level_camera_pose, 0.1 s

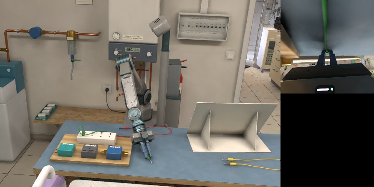R 69 828 1280, 31 64 -70, 92 0 40, 13. Base. Camera 1705, 1 36 93, 100 -4 0
R517707570531564430592500540013 B500500500

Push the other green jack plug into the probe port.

R517707570531564430592500540000
